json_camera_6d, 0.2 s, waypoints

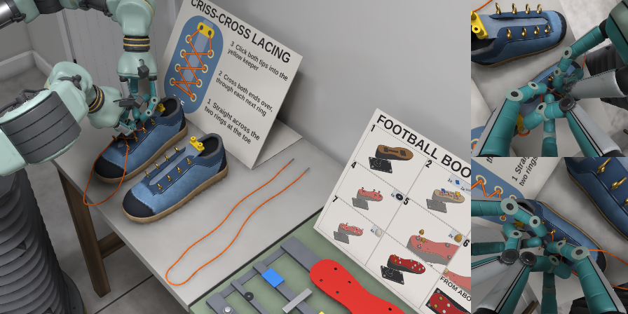R -248 -81 1339, 34 25 91, -49 87 -6, 7, tips 0 24 111, 5 1 144, -5 2 144. L -230 -99 1344, -4 95 30, -66 20 -72, 21, tips 0 -28 102, 12 -7 147, -12 -7 147. Base. Camera 1000, 0 -72 -70
{"right": {"position": [-0.248, -0.081, 1.339], "rotation": [0.804, 0.423, -0.419, -0.488, 0.871, -0.056], "gripper": 0.007, "thumb": [0.000, 0.024, 0.111], "index": [0.005, 0.001, 0.144], "middle": [-0.005, 0.002, 0.144]}, "left": {"position": [-0.230, -0.099, 1.344], "rotation": [0.748, 0.226, -0.624, -0.662, 0.197, -0.723], "gripper": 0.021, "thumb": [0.000, -0.028, 0.102], "index": [0.012, -0.007, 0.147], "middle": [-0.012, -0.007, 0.147]}, "base": [0.000, 0.000, 0.000]}

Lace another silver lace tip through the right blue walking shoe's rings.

{"right": {"position": [-0.266, -0.086, 1.350], "rotation": [0.833, 0.397, -0.385, -0.494, 0.848, -0.192], "gripper": 0.017, "thumb": [0.000, 0.024, 0.111], "index": [-0.013, -0.001, 0.133], "middle": [0.012, -0.002, 0.133]}, "left": {"position": [-0.238, -0.120, 1.360], "rotation": [0.725, 0.220, -0.653, -0.688, 0.191, -0.700], "gripper": 0.021, "thumb": [0.000, -0.028, 0.100], "index": [0.011, -0.007, 0.147], "middle": [-0.012, -0.007, 0.147]}, "base": [0.000, 0.000, 0.000]}
